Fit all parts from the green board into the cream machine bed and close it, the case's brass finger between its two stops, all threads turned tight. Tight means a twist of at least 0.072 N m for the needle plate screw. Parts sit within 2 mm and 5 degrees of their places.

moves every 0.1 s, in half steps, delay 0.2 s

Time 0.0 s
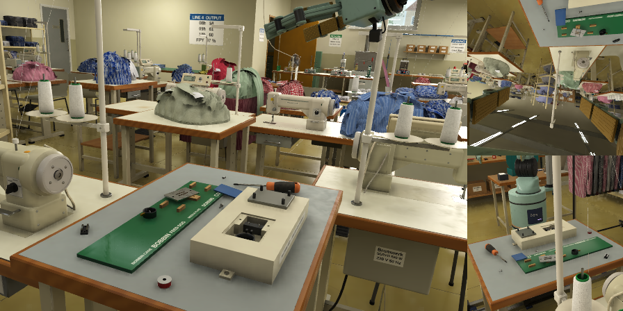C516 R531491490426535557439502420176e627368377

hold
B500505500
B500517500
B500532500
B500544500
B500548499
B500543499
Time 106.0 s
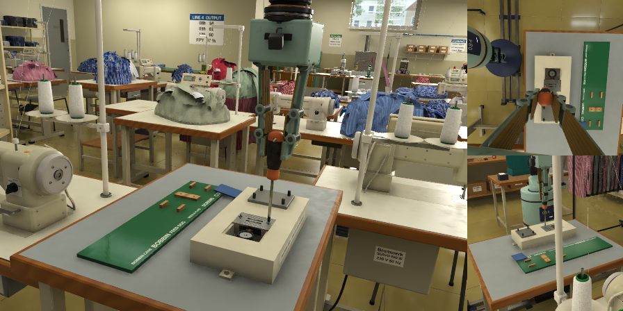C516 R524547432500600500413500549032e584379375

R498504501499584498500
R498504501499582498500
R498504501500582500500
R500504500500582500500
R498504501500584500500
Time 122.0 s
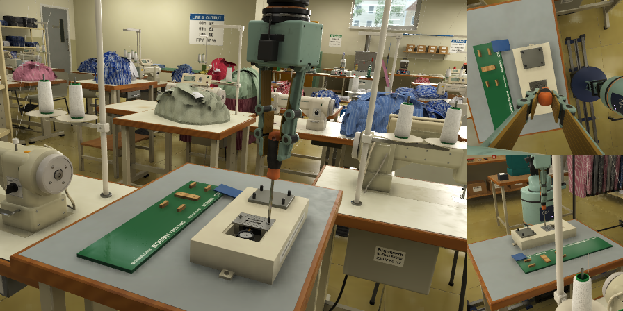C516 R524548433500600500572500431032e583379376

R502502499502564499500
R500502500500532500500
hold
hold
hold
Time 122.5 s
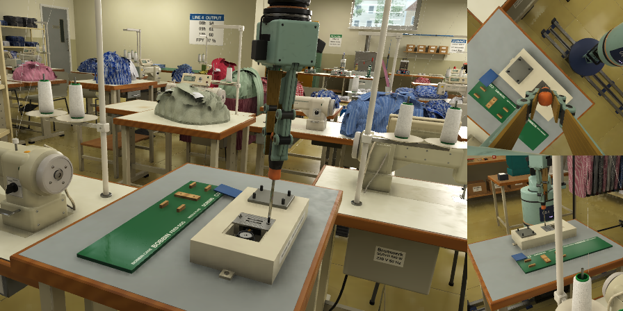C516 R524548433500600500527500404032e583379376

R500498500500484500500
R502494499500468500500
R500494500500446500500
R500498500500426500500
R498500501500418500500
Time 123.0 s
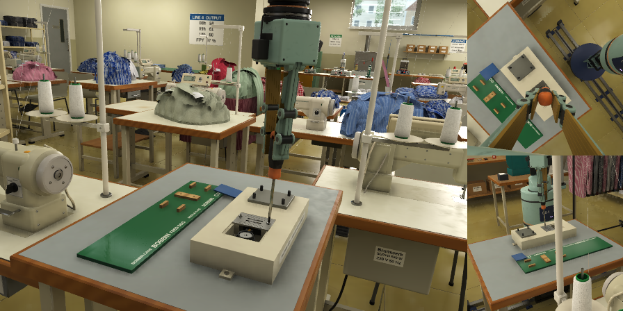C516 R524547433500600500542500409032e584379376

R498500501500418500500
R498498501500418500500
R498500501500418500500
R499500498500416500500
R497500499500416500500
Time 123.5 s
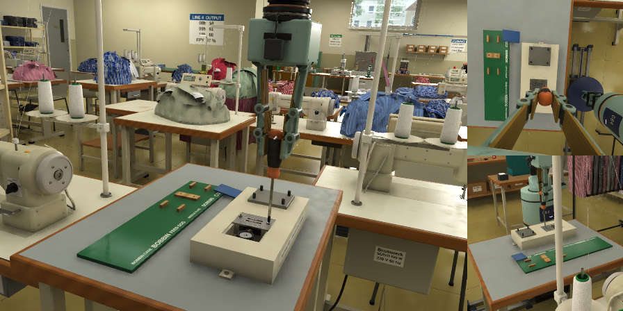C516 R524547433500600500593500463032e584379376

R497498499500418500500
R499498498499418498500
R499500498500418500500
R500500500500418500500
R500500500500418500500
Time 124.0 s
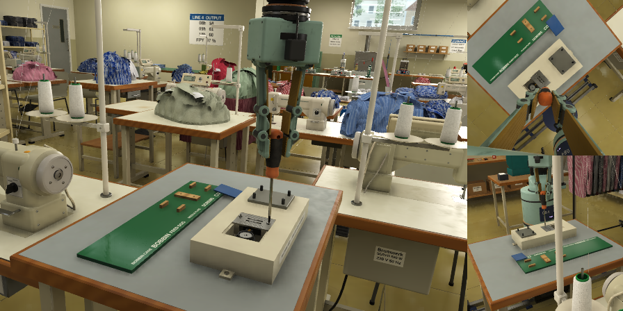C516 R523547433500600500592500540032e584379376

R499500498500416500500
R499500498500416500500
R499498498500418500500
R501500497500418500500
R501500497500418500500
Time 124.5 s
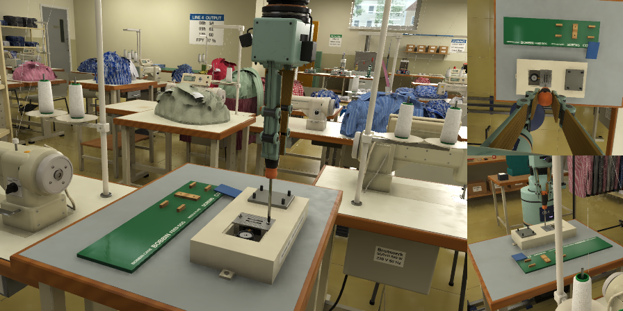C516 R523547433500600500537500593032e584379375

R502500499500422500500
R500504500500438500500
R500508500500466500500
R500506500500516500500
R500504500500560500500
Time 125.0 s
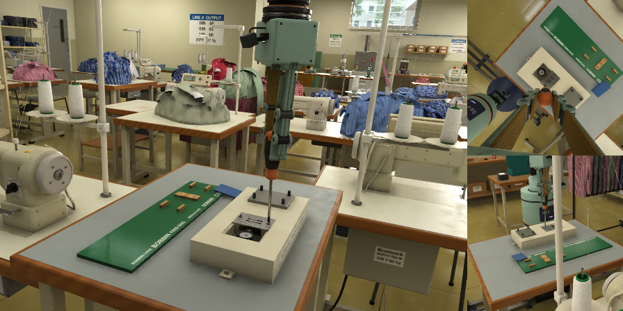C516 R523548432500600500472500596032e584379375

R500504500500580500500
R499504503499584498500
R501504502500582500500
R501504502500582500500
R500504500500584500500
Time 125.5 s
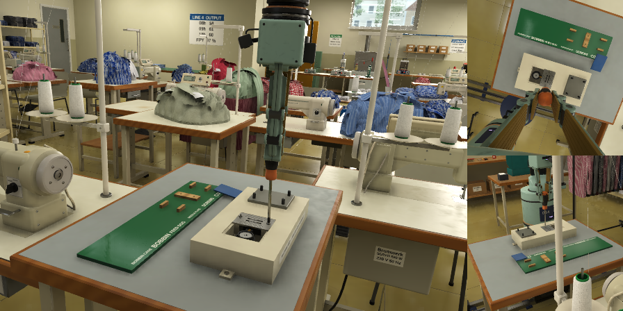C516 R523548433500600500529500596032e583379376

R501504502500584500500
R501504502500582500500
R503504501500584500500
R501504502500584500500
R501504502499584498500
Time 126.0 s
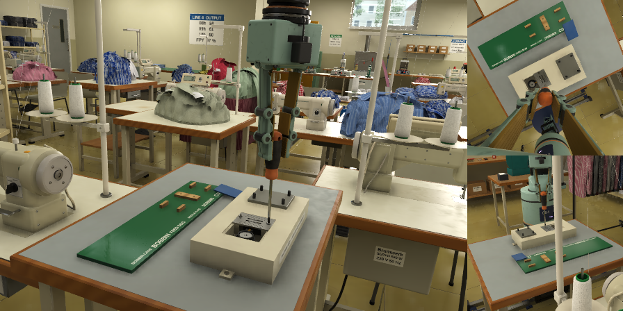C516 R523548433500600500587500550032e583379376

R501504502500584500500
R503504501500582500500
R503504501500582500500
R502504499500584500500
R502504499500584500500
